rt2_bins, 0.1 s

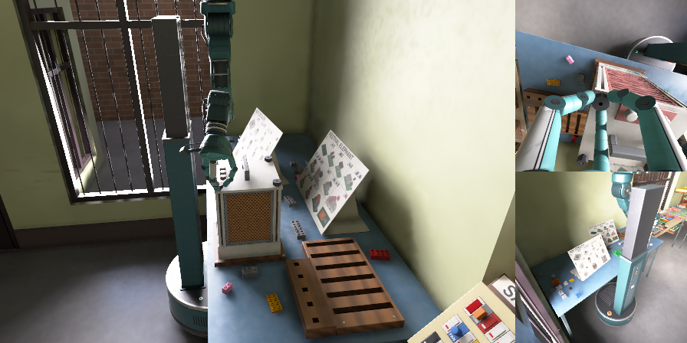R 36 -530 1057, 0 0 -100, 28 96 0, 24, tips 0 -20 152, 17 10 152, -18 10 152. Base. Camera 28 -1479 1565, 12 89 -44, 99 -14 -1

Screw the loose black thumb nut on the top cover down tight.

0 128 128 128 128 128 93 240 128 131 127 125 127 127 130 127 127 128 128 128
